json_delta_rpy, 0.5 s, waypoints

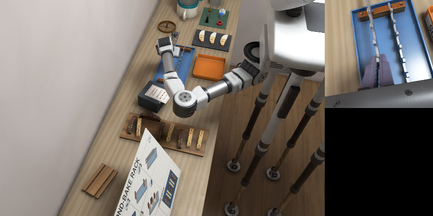R 638 -226 940, -5 -59 -81, -100 7 1, 5. Base. Camera 466 1083 2107, 10 -62 -77, -98 -18 2

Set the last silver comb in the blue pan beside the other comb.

{"arm": {"position": {"x": 4.3, "y": 65.6, "z": -24.2}, "rotation": {"roll": 0.0, "pitch": -0.4, "yaw": 0.1}, "grip": 0.00}, "base": {"forward": -0.1, "left": 0.0, "turn_left": 0.0}}
